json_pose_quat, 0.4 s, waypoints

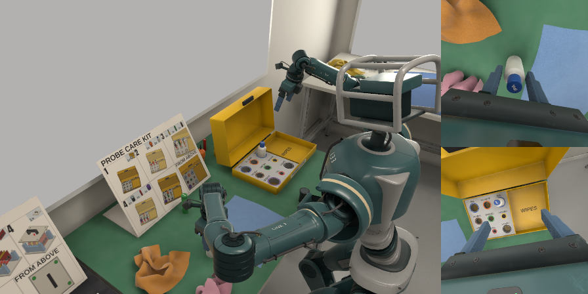R 470 -305 1077, 27 -1 -96, 2 -100 2, 98. L 374 318 860, 1 0 -100, 0 -100 0, 45. Base. Camera -109 932 1753, 49 -67 -56, -81 -59 0
{"right": {"position": [0.470, -0.305, 1.077], "rotation": [0.006, 0.991, 0.013, 0.135], "gripper": 0.098}, "left": {"position": [0.374, 0.318, 0.860], "rotation": [0.002, 1.000, -0.002, 0.004], "gripper": 0.045}, "base": [0.000, 0.000, 0.000]}

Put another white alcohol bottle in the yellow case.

{"right": {"rotation": [0.006, 0.991, 0.012, 0.132]}, "left": {"rotation": [0.000, 1.000, 0.000, 0.001], "gripper": 0.039}, "base": [-0.001, 0.000, 0.000]}
